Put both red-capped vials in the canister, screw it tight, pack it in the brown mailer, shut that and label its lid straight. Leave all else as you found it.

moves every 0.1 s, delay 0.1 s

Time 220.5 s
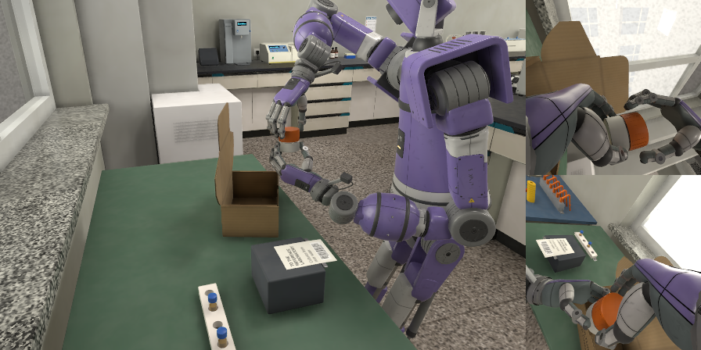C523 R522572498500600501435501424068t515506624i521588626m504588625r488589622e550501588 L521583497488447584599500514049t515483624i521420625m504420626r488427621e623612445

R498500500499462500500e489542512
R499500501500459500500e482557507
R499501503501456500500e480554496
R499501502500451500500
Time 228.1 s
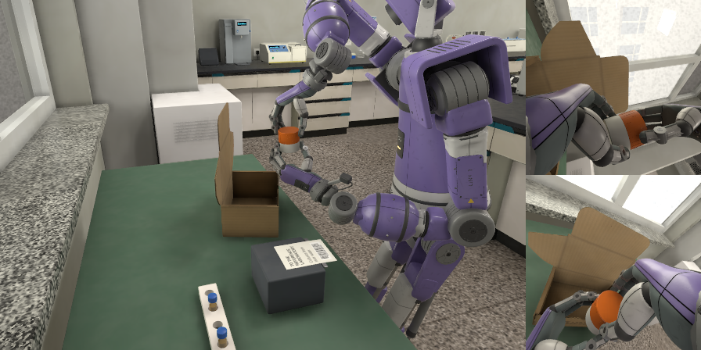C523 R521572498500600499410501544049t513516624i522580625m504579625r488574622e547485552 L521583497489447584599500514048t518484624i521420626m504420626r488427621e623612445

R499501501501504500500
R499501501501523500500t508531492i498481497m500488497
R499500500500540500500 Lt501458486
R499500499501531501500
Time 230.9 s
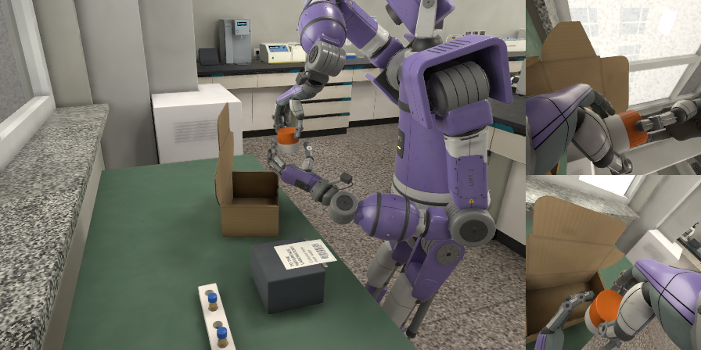C523 R521572498500600500434500576049t515517624i522581626m504579625r488574622e546487543 L521583497488447584599500514074t515498625i521409625m504408625r488408622e623612445

hold
hold
L500502497
L501505492
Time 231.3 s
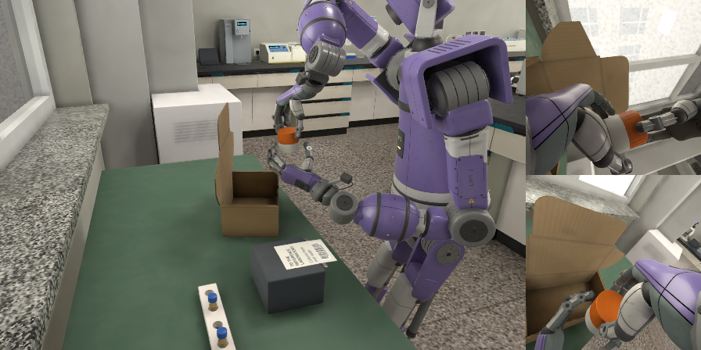C523 R521572498500600500434500576049t514516624i522581626m504579625r488574622e546487543 L521583497488447584599500514074t515498625i521409625m504408625r488408622e623612445

L502510484
L503513477
R498501500499495500500t503531492 L503506476
R496504501499489500500 L501494478
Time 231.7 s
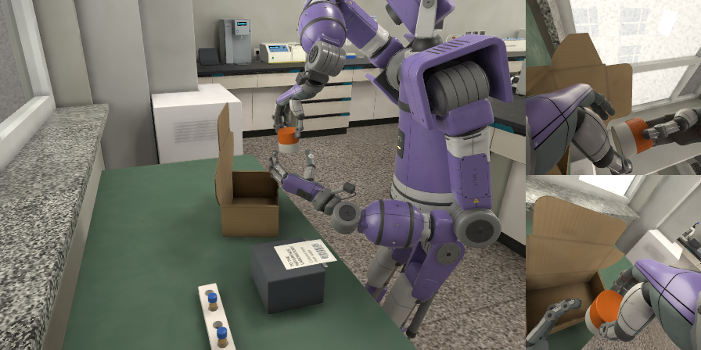C523 R521572498500600500434500575049t514516624i522581626m504579625r488574622e546487543 L522587490488447584599500514074t515498625i521409625m504408625r488408622e625612443

R493508502499479500500 L495479479
R489512503499470500500 L486469477
R487515503498463500500e490520540 L478468473497502503500
R485517503497459500500e491524548 L472472469492505508500e458495457
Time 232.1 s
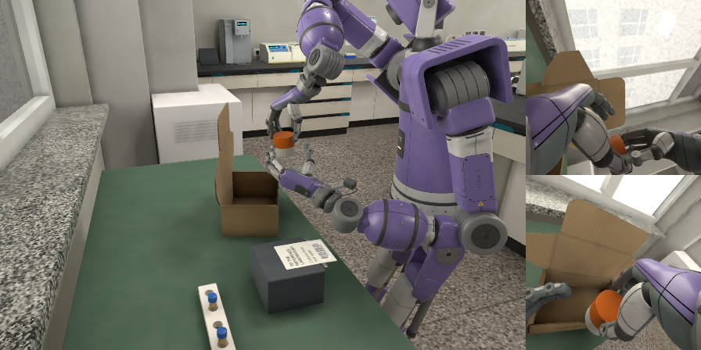C523 R517576499500600499412501547049t514516624i522581626m504579625r488574622e544489550 L519577480489447584599500514074t515498625i521409625m504408625r488408622e623611435

R484517503497458500500e497521547 L473478472485509515500e447491456
R485517503498458500500e501520545 L477482476478513522500e440485459
R486516504498457500500t504531492i498480496e504521543 L481484481473517527500e433478462
R485515504497458501500e506519537 L484485486471518529500
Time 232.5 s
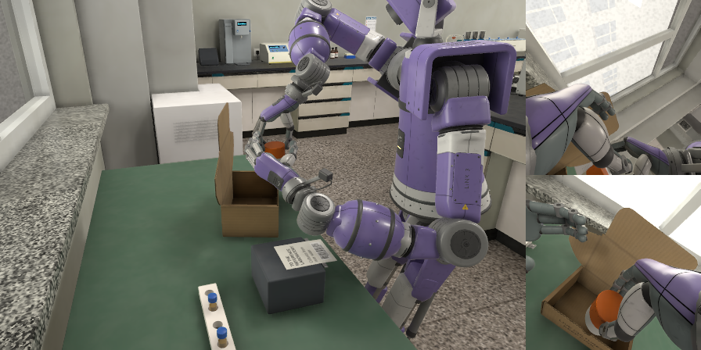C523 R511583500503600497401502487049t514516624i522581626m504579625r488574622e542498570 L509569469514471595596527494074t515498625i521409625m504408625r488408622e601607417

R485516504497460500500e504521530 L486487488471518528500
R486515503497462500500e501521520 L488487489472517527500
R487514502498465500500e499512509 L490489491474515525500
R489512502498471500500e497509503 L491492494478513522500
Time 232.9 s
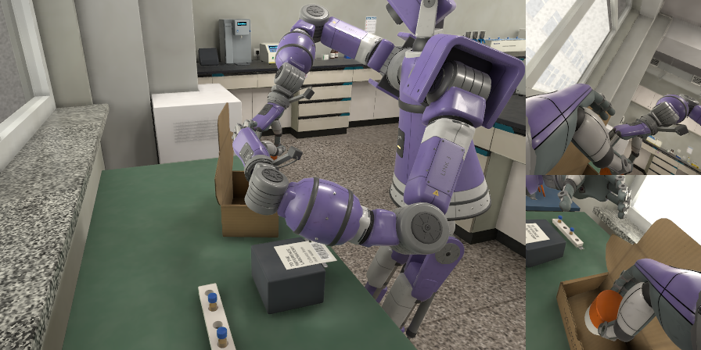C523 R505590501505600496424501435049t516516624i521581625m504579625r488574622e544506582 L504566464540522589573552455074t515498625i521409625m504408625r488408622e574593406

R490508501498475501500e496522508 L493493497481511518500
R490508502498476501500e494542515 L493495498482511517500
R489510503498472501500e493558515 L491496500478513521500
R489514503499469500500e492562506 L488499503474516525500
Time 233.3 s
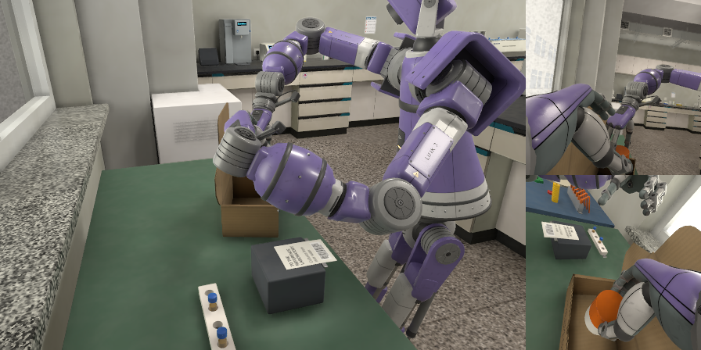C523 R501594502507600495453499412049t516516624i521581625m504579625r488574622e542516585 L501565461543557570547552429074t515498625i521409625m504408625r488408622e559581404

R490511502498472500500 L486499504471518529500
R494507501498479500500 L486502505470518530500
R497504500499488501500 L486504505471521530500e476464509
R499501500500495501500 L487504506475523529500e482463504
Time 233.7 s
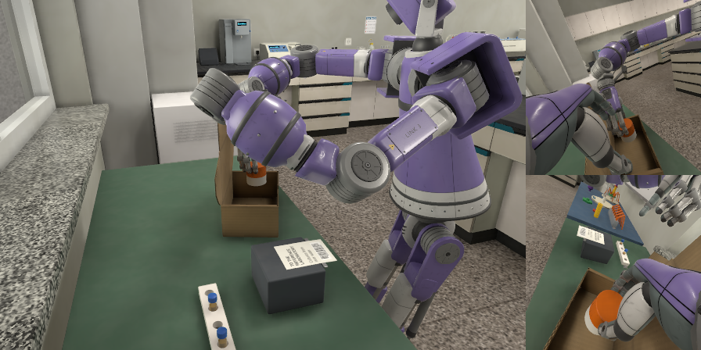C523 R497598503509600496487497401049t516516624i521581625m504579625r488574622e539536585 L495567462524593528507527404074t515498625i521409625m504408625r488408622e545566408

L486506504482529527500e485466505
L486507502490536523500e487468508
Rt501531492 L485508501495541518500e486469513
L485506500498543515500e486469517
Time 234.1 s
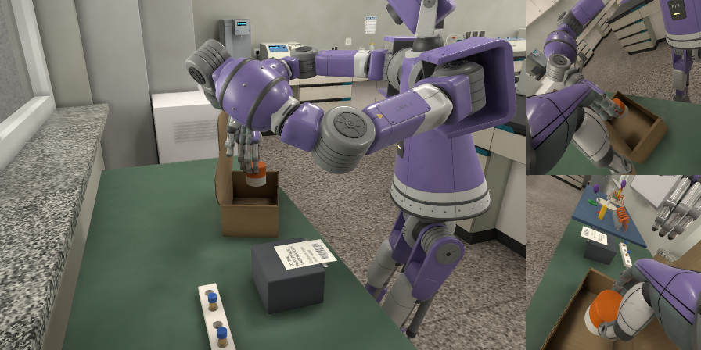C523 R497598503508600496490497401049t516516624i521581625m504579625r488574622e538537585 L488570462493600502457499410074t515498625i521409625m504408625r488408622e538551411

L485508501500545513500e486469520
L484507500500547513500e488469522
L484507499500545512500e489474523
L485506499500542512500e492480521
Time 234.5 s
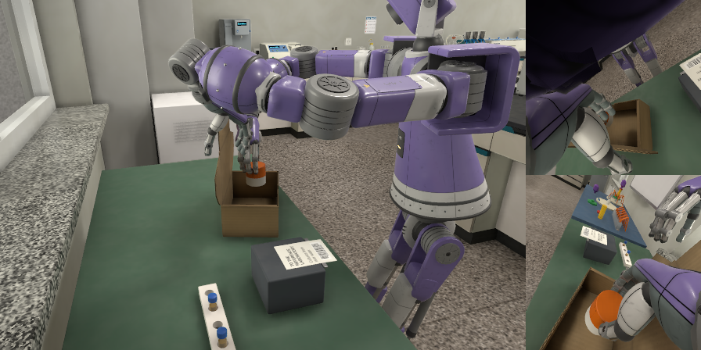C523 R497599503508600496490497401049t515516624i521581625m504579625r488574622e539537585 L480573462478597512412485455074t515498625i521409625m504408625r488408622e532538419

L488505499500534510500e495487516
L492503500500523507500e497493511
L496503500500513503500e498498506
hold
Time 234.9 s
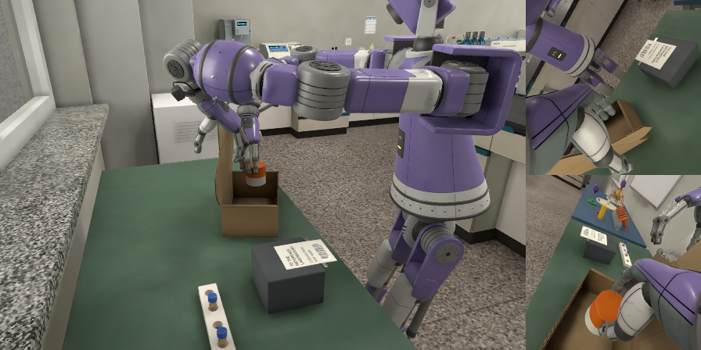C523 R497598503508600496489497401049t515516624i521581625m504579625r488574622e539537585 L476574462474594523404474496074t515498625i521409625m504408625r488408622e530532427

L500500500500501501500
hold
hold
hold
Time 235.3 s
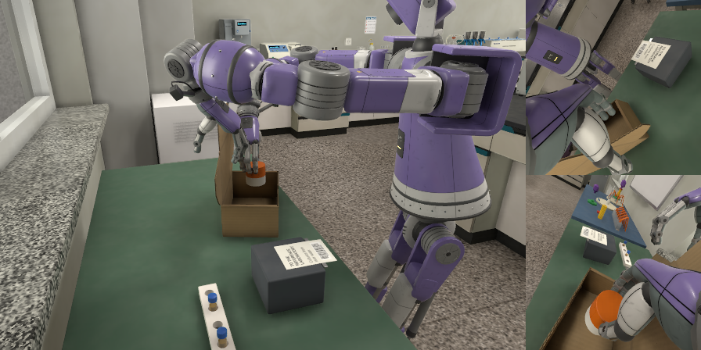C523 R497598503508600496489497401049t515516624i521581625m504579625r488574622e538537585 L476574462473594523404473499074t515498625i521409625m504408625r488408622e530531426

R500508500 Li500503500m500501500r500501500
R500518500500500501500 Lt500495500i500508500m500507500r500507500
R500530500 Lt500489500i500513500m500512500r500512500
R500538500e499519496 Lt500489500i500513500m500512500r500512500
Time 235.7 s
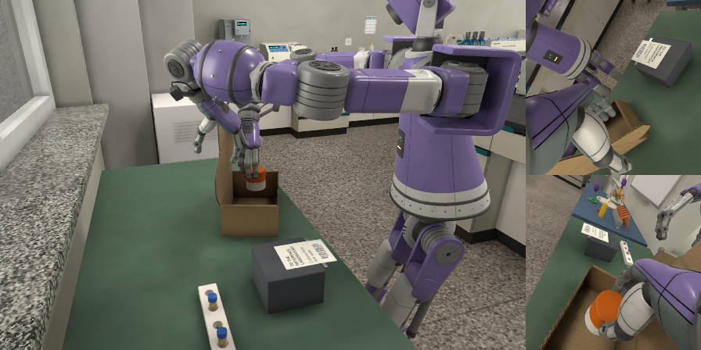C523 R497603503508600496490497401049t515516624i521581625m504579625r488574622e538539584 L476574462473594523404473498067t515495625i521414625m504413625r488412622e530532426

R500541500e499521495 Lt500490500i500513500m500512500r500512500
R500538500e500520494 Lt500490500i500512500m500512500r500512500
R500530500e501517495 Lt500491500i500504500m500510500r500507500
R500522500e501512496 L500500500t500490500i500504500m500505500r500505500
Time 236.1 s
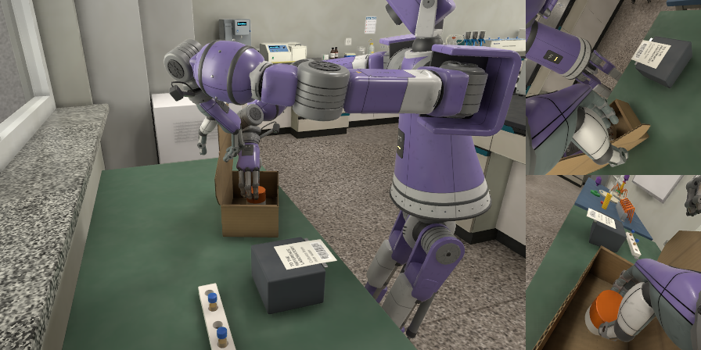C523 R497620503508600496489497401049t515516624i521581625m504579625r488574622e538548582 L475574462473594523404473498038t515482625i521430625m504428625r488428622e529532426

R500514500e501508498 Lt500497499i500503500r500503500
R500507500e501504499 Lt501484496i500512498m500505499
Re501501500 Lt500499500i500499500m500501500
R500502500 Lt501487497i500504499m500504499
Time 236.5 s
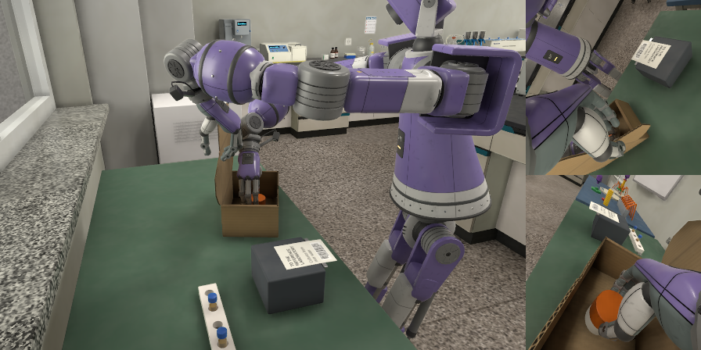C523 R497625503507600496490497401049t515516624i521581625m504579625r488574622e538552581 L476574462473594523404473498019t515470623i521438624m504434625r488432622e530531426

Lt499505501i500495501m500498500
Lt500504501
Rt501524495i500485498m501491498 Lm500498501
Rt500508499i500495500m500497500 Lt500503501
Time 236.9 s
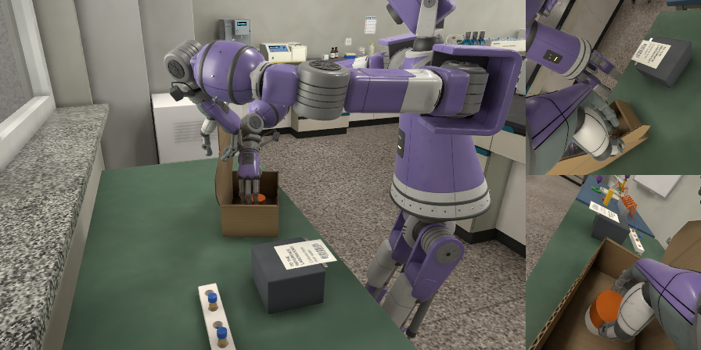C523 R497625503507600496490497401049t515516624i521580625m504579625r488574622e538552581 L476575462473594523404473498024t515472624i521433625m504433625r488432622e530532427

Rt500499500i500501500m500501500r500501500
Rt500499500i499501500r500502500
Rt500499500i499502500m500502500r500503500
Rt500499500i500502500m500503500r500503500
Rt500494500i500506500m500506500r500507500
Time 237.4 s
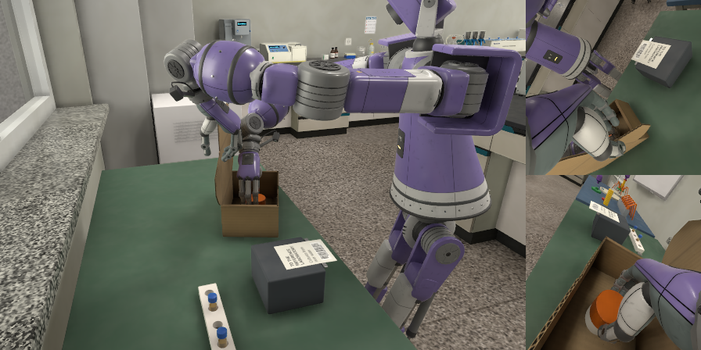C523 R497625503507600496490497401054t515513624i521583625m504581625r488576622e538552581 L476575462473594523404473498026t515474624i521433625m504433626r488432622e530532427

Rt500489500i500510500m500510500r500513500
Rt500491500i500507500m500507500
R500500500499500500500t500496500i500502500m500503500
Ri500497500
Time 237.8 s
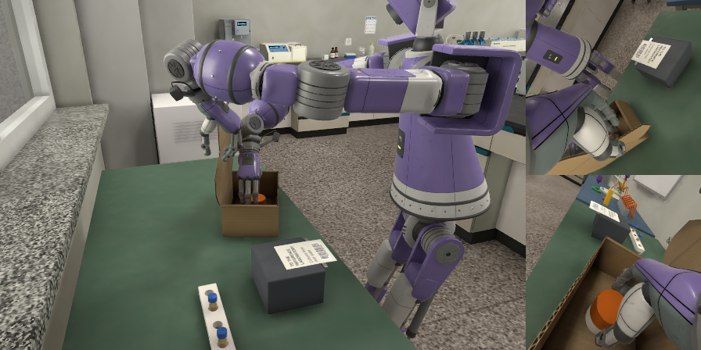C523 R497625503507600496490497401072t515504624i521592626m504590625r488588622e538552581 L476574462473594523404473498026t515474624i521433625m504433626r488432622e530531427

hold
hold
R500496500
R500490500
R500479501
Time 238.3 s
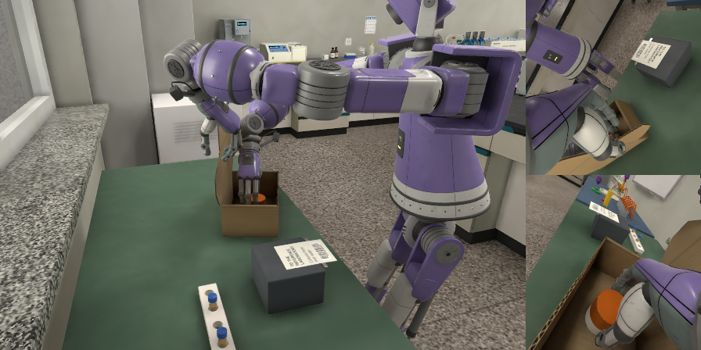C523 R497625503507600495490496401070t515504624i521589626m504589625r488589622e538552581 L475575462473594523404473498026t515474624i521433625m504433626r488432622e530531427

R501469502500498501500
R503462509501492503500e502478511
R505459517501485505500e505478514
R508459527501476507500e508482517
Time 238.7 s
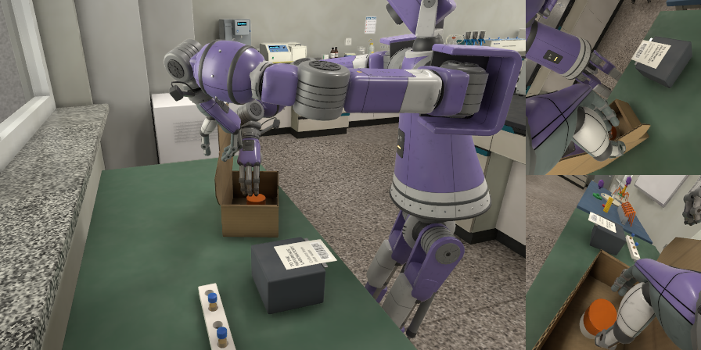C523 R497613504505600496495496400070t515504624i521589626m504589625r488589622e539545584 L475575462473594523404473498026t515474624i521433625m504433626r488432622e530532427

R511460535501468509500e511485518
R513462541501463510500e512485518
R511463541501462511500e511485515
R502467539502462511500e505486507
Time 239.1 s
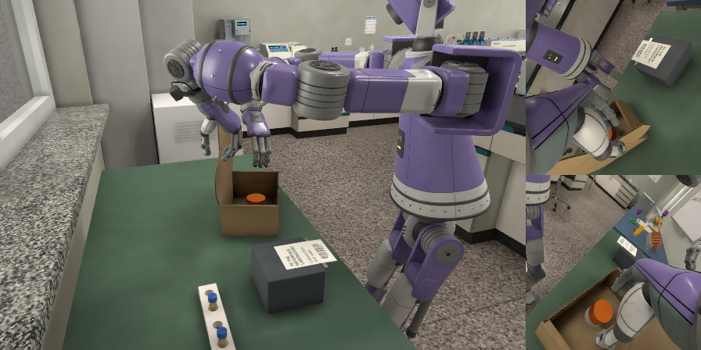C523 R501596518493600497536500407070t515504624i521589626m504589625r488589622e543538592 L475574462473594523404473498026t515474624i521433625m504433626r488432622e530531427

R491470536502462511500e498487498
R476474531502462511500e490488486
R463478527502463511500e483488474
R457481524502464511500e480488467
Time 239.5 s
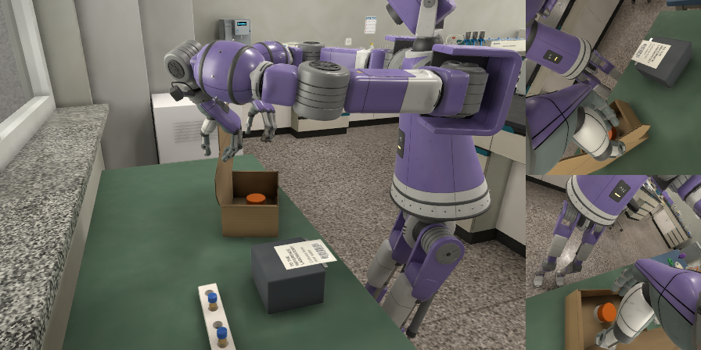C523 R498583533479597491579511440070t515504624i521589626m504589625r488589622e544533593 L476575462473594523404473498026t515474624i521433625m504433626r488432622e530532426

R458484522502467510500
R468489516502475508500
R480492510502484506500
R490496505501491503500
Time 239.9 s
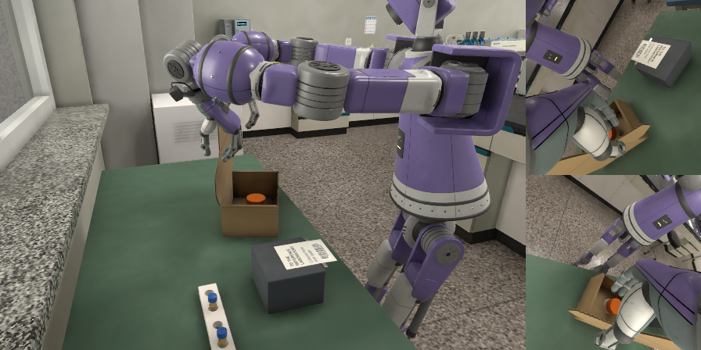C523 R481576542472594481595524481070t515504624i521589626m504589625r488589622e536528580 L475575462473594523404473498026t515474624i521433625m504433626r488432622e530532427

R496499502501497501500
hold
hold
hold
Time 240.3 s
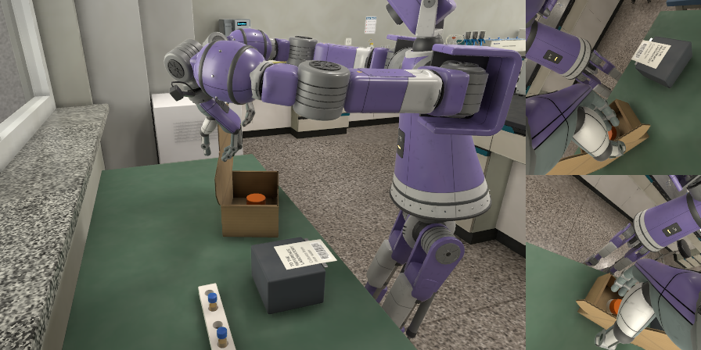C523 R478575543471594480596527488070t515504624i521589626m504589625r488589622e535528577 L475575462473594523404473498026t515474624i521433625m504433626r488432622e530532427

hold
R500504500t500506500i500495500m500494500r500495500 L500504500t500495500i500504500m500505500r500505500
R501508500500501500500t500511500i500490500m500489500r500489500 L500508500
R501513500t500512500i500489500m500488500r500488500 L500513500i500504500
R501516500500501500500t500511500i500489500m500488500r500488500 L499515500t501492498i500504499m500502499
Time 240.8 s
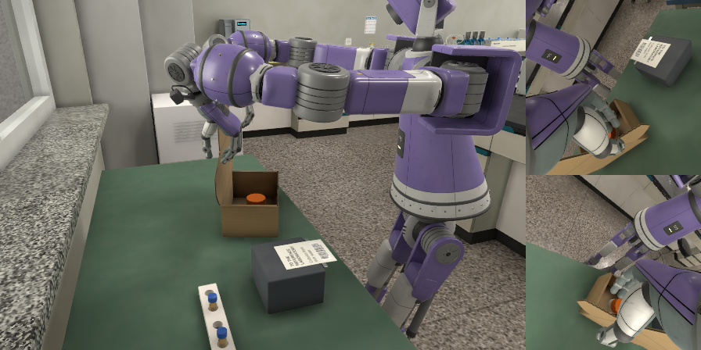C523 R479577543471594480596527488056t515511624i521582626m504582625r488582622e535529577 L476577462473594523404473498018t515470624i521436625m504437626r488436622e530532426

R500517500t500510500i500488500m500488500r500488500 L499516500t500499500i500501500
R500515500t500509500i500487500m500488500r500488500 L500516500
R500512500t500510500i500492500m500490500r500494500 L500512500m500500501
R500508500t500509500i500494500m500495500r500494500 L500508500
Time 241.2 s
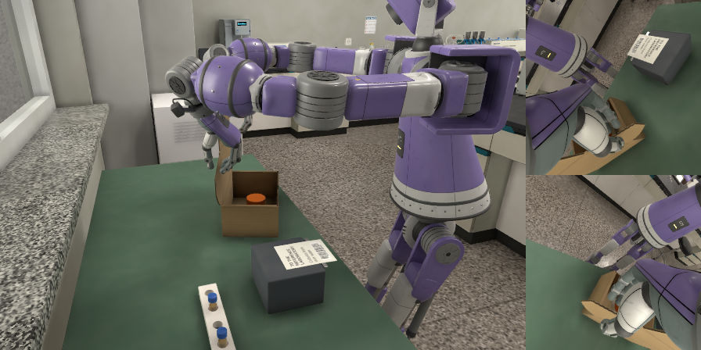C523 R479583543471594481595527487029t515523625i521567626m504567625r488567622e535532578 L475583462473594523404473498015t515468624i521438625m504438625r488437622e530536426

R500505500t500502499i500496499 L500504500
Rt501511497i500490498m500495499 L500502500
Rt500501500i500499500m500499500
Rt501509498i500496499m500498499
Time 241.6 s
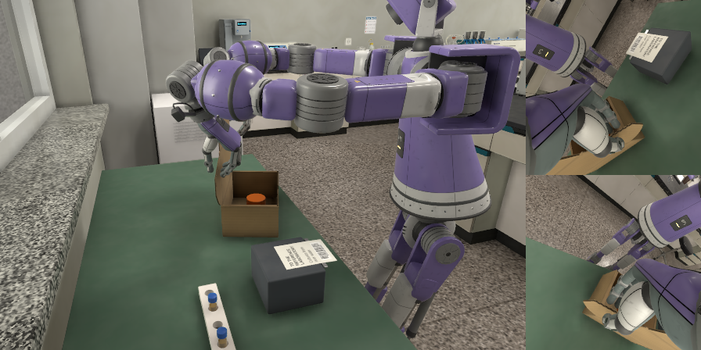C523 R479585543471594481595527487012t516533623i521559624m504561625r488563622e535533578 L475585463473594523404473498015t515468624i521438625m504438626r488437622e530537426

Rt499497502i500500501m500498501r500496500 Lt500497500i500502500m500504499r500503500
Rt499501501i500497500m500496500r500494500 Lt500495500i500504500m500506499r500505500
Rt499500502i500497501m500496501r500494500 Li500504500m500506500r500505500
Rt500505500i500496500m500495500r500494500 Lt500495500i500505500m500505500r500505500
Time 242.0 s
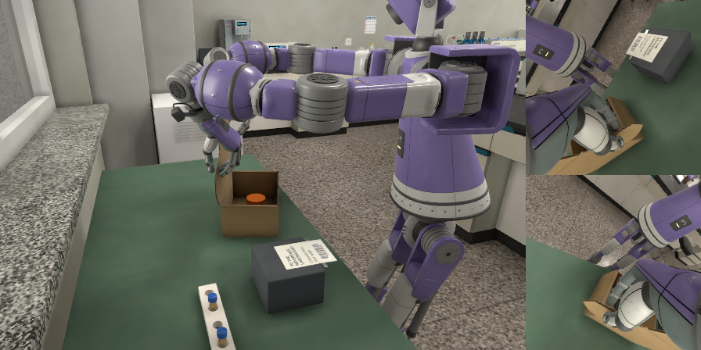C523 R479585543471594481595527487010t515533624i521557625m504558625r488558622e535533578 L475585463473594523404473498009t515465624i521440625m504442625r488440622e530537426

Rt500506500i500495500m500495500r500494500 Lt500496500i500505500m500505500r500505500
Rt500506500i500495500m500494500 Lt500496500i500505500m500505500r500505500
Rt500502499i500497499m500499499r500496499 Lt499500500i500505500m500500499r500505500
Rt501511496i500496498m501498498 Lt500497499i500502500m500501499r500505500
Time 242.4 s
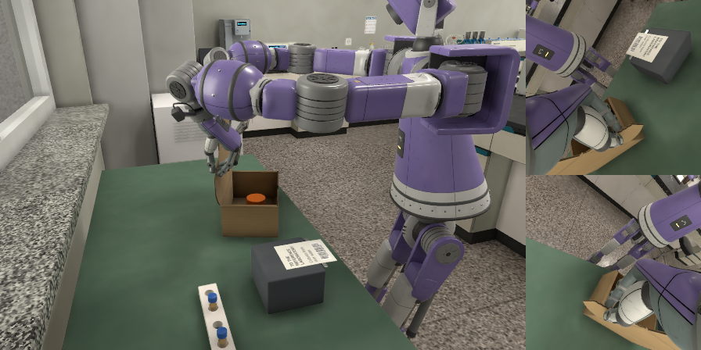C523 R479585543471594481595527487002t515537625i521553626m504553626r487553622e535533578 L475585463473594523404473498002t515463625i521446626m504446626r488446622e530537426

R500500500t502519492i500492496m501496497r500497498 Lt501489496i500504498m500503498r500504500
Rt503522490i499490495m501495497r501497498 Lt502481493i499507496m501506498r500503499
Rt502521491i499489495 Lt502477490i499510495m501507497r501504498
Rt502520492m500494498 Lt502478491r501504498
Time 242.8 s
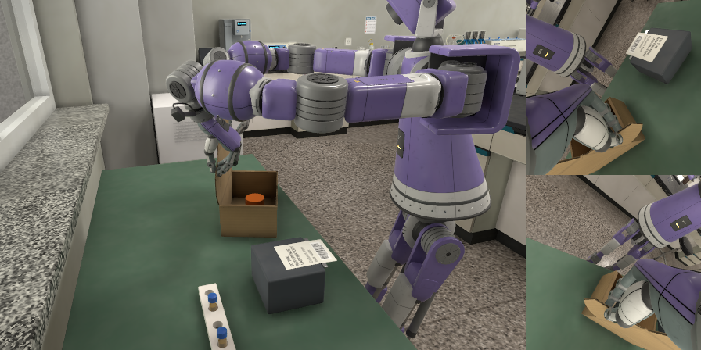C523 R479585543471594480595527487000t515539624i521553625m505553625r488552621e535533578 L475585463473594523404473498000t515461624i521446625m504447625r487449622e530537426

Ri499488495r500498499
Rm500495498
hold
R500500500500501500500 L501500500500499500500
R502500499500505500500 L502500500500495500500
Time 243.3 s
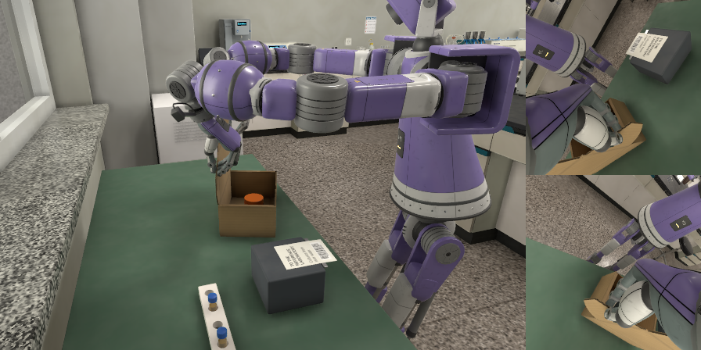C523 R479585543471594481595527487000t515539624i520553625m504553625r487552621e535533578 L475585463473594523404473498000t516461624i521446625m504448625r488450622e530537426

R505500499500510500500e505497511 L504500500500490500500
R509500498499518498500e508497516 L508500502500484499500
R511499496498524497500 L511500503500478498500
R511499494498527496500 L512500504501474496500
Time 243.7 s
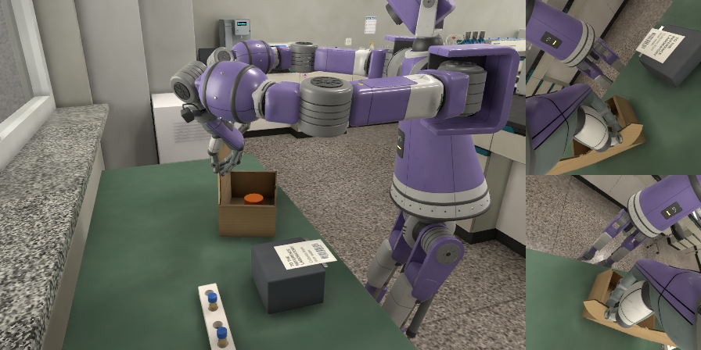C523 R481585542470594486592525469000t515539624i520552625m504553625r487552622e537533582 L478585463471594518405474482000t516461624i521447625m504448625r488450622e531538422

R511500493497528495500 L511500504502474495500
R510500492496527495500 L510500505503474495500e509502482
R510499492496528495500i500490496 L510500507503473495500
R509499491496528495500 L510500508503474495500
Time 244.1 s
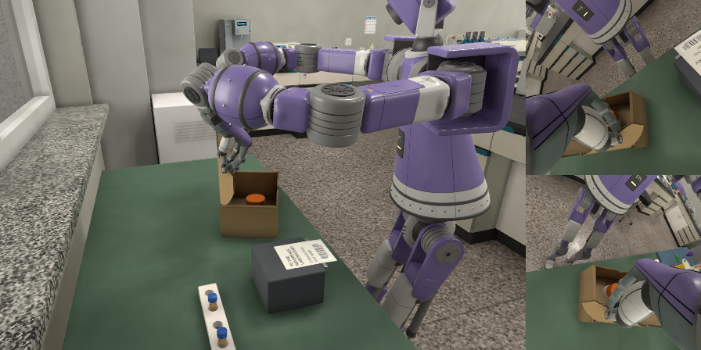C523 R486585540472596494574518435000t515539624i520552625m504553625r487553622e542534590 L482585465471595509418480447000t516461624i521447625m504448625r488449622e535540414

R508500490495528496500e513500518 L509500508504474495500
R506500490494528497500e514498517 L508500508505473496500
R506500489494527497500 L507500509505473496500
R505500488494528497500r501495498 L506500510505474497500
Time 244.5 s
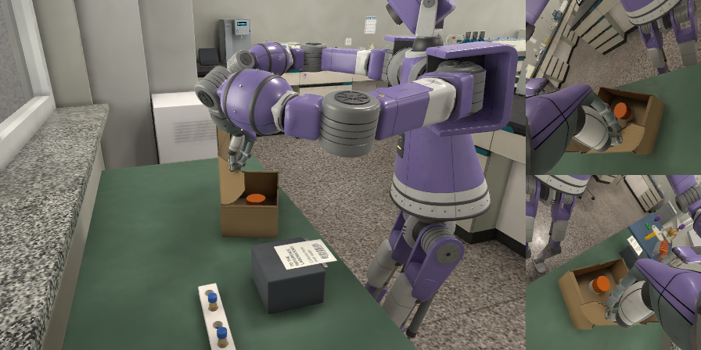C523 R489585536475597498542509410000t514539624i520552625m504553625r487554622e547534597 L486585468475597504443489418000t515460624i521447625m504447625r487449622e539542407

R503501488494528498500 L505501511506474497500
R502500488495528500500 L504500511506473498500
R502501488497527502500e510492510 L503501512505473499500t502480492r501506497e510498486
R508505490498522507500e514491513 L503501511504475501500
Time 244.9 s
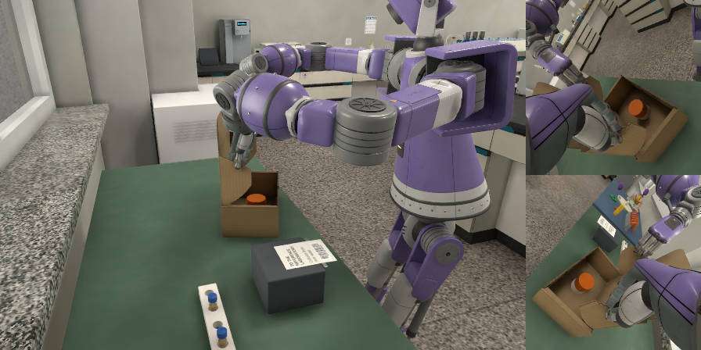C523 R490585530476597501503501400000t514539624i520552625m504554625r487554622e552534602 L488585473477597502478497402000t515460624i521447625m504447625r487448622e544543401

R514509494498515513500 L505503509503478503500
R520513498499508518500 L510505507502484509500
R524518499500503521500t504520492i500491496m500494497r501493497 L516508504502490514500
R525522499501500523500 L519511500502495518500
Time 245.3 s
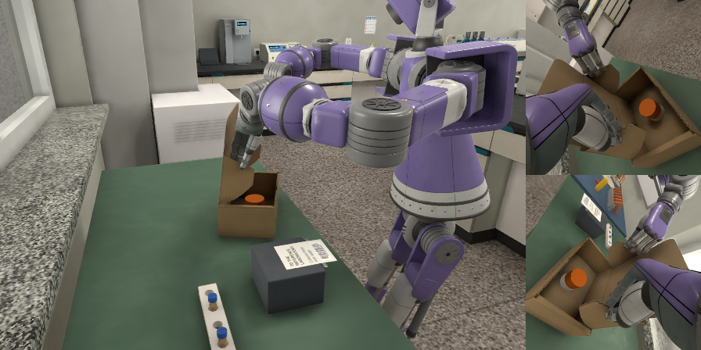C523 R496588528457590505484498401000t514539624i520552625m504554625r487555623e559532608 L491587477468595499506500400000t515460624i521447625m504447625r487449622e548542395

R523525499501499523500e525537515 L521515498501498520500
R520526501501499523500e527547512 L521517498501499522500
R518528503502499524500e529547509 L521520499501500523500r501504498
R516531505504498525500 L520523499501501524500e529533488
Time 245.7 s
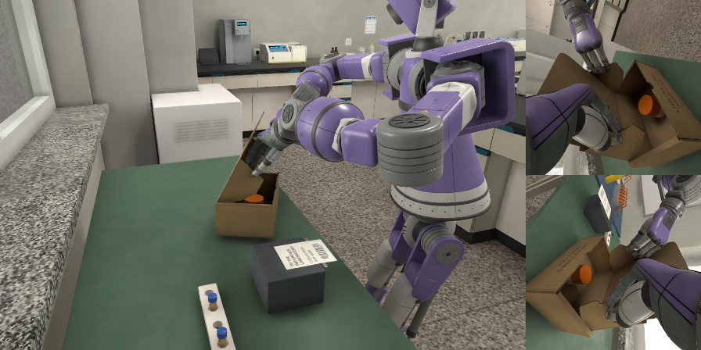C523 R504596527429571504488494401000t514539624i520552625m504554625r487555622e570545614 L499593476441581499508505400000t515461624i521447625m504448625r488449621e558547387

R513532506506496526500 L518525498499502525500e532537491
R510532506507496524500 L515527496498503525500
R507528507507497520500t504518493i499489495 L512527495496504526500m500507497r500503499
R504522506505498514500 L510528495495505524500
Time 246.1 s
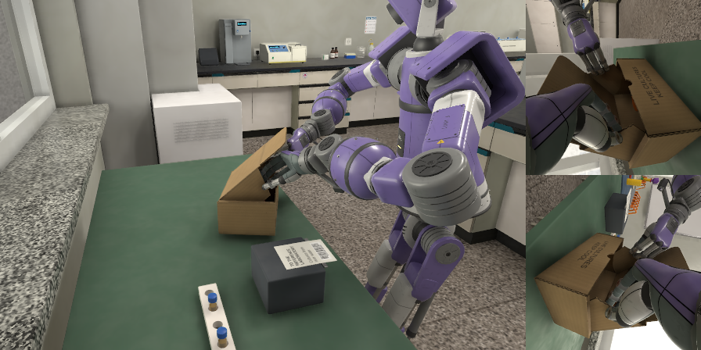C523 R509607528409542503496498400000t515541623i521554625m504554625r487554622e581560616 L506603476416555502501505400000t515460624i521447625m504447625r488448621e571561383

R501512504503499508500 L506522496496504519500
L503516496497503513500i499508497r501505498
L501508498498501506500
L500503499499500502500
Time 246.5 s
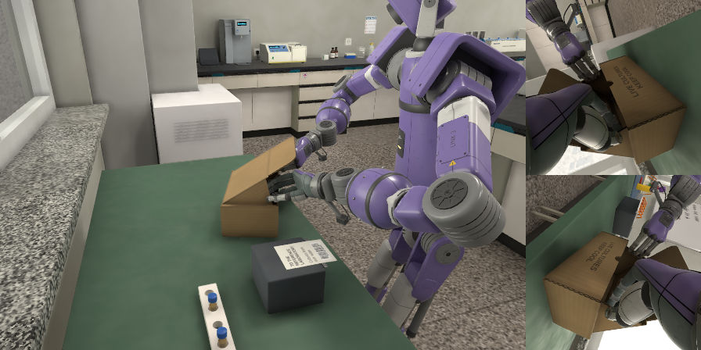C523 R510610529405532502498501400000t515540624i520553625m504554625r487554622e585566615 L508610474406533504495499400000t515460624i521447625m504447626r487447622e582571383

hold
hold
Lt503481492m501508495r501507497
Rt503513495i500491497m501495498r501495498 Lt502485495i500506498m501506497r501505498
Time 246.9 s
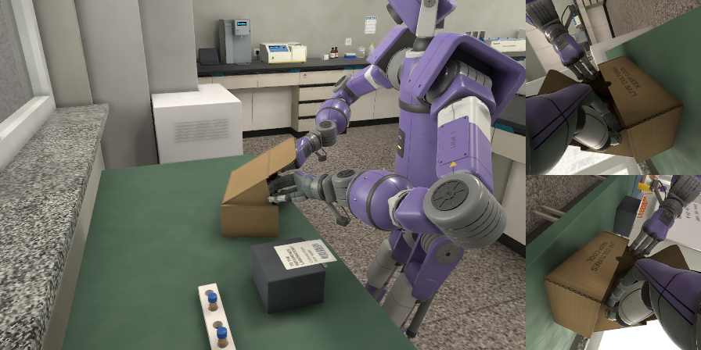C523 R510610529405532503498502400000t515540624i520553625m504554625r487554622e584566615 L508610474406533504495498400000t515460624i520447625m504447626r487447622e582572384

Rt501505498i500497499m500498499r500498499 Lt501495498i500502499m500502499r500502499
Rt500499500i500501500m500501500r500501500 Lt500501500i500499500m499500500r500499500
Rt500499500i500501500m500501500r500501500 Lt500501500i500499500m499499500r500499500
R500500501t500498500i500502500m500502500r500502500 Lt500502500i500498500m500498500r500498500
Rt500498500i500502500m500502500r500502500 Lt500502500i500498500m500498500r500498500
Rt500496500i500504499m500504499r500504499 Lt500505500i500495500m500494500r500494499
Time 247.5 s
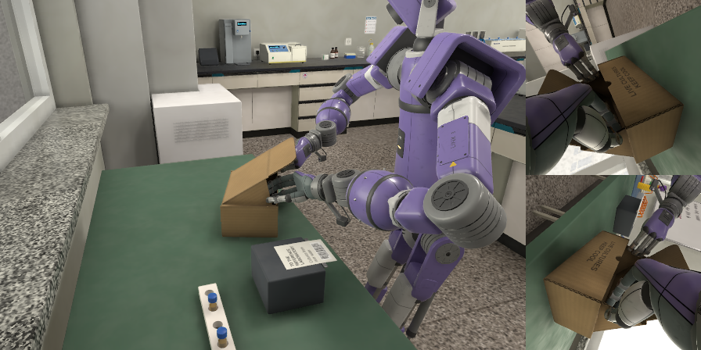C523 R510610529405532503498501400003t515538624i520556625m504556626r487556622e585566615 L508610474406533504495498400002t515462624i521445625m503445626r487445623e582572384

Rt500498500 Lt500504500i500495500m500495499
Rt500498500i500502500m500503500r500504500 Li500497500
Ri501501501
Rt501498501i501501501
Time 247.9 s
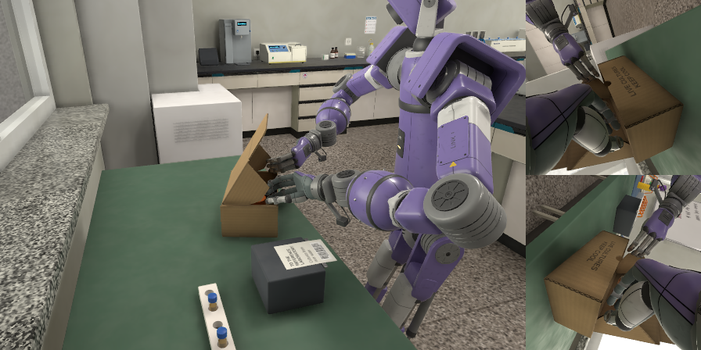C523 R510610529405532503498501400009t514535624i520559625m504560625r487560622e585566615 L508610474406533504495499400012t514467624i521440625m503440625r487439622e582572384

hold
hold
R506493500 L506493500
R511488499 L511488500
R509490499 L509490500
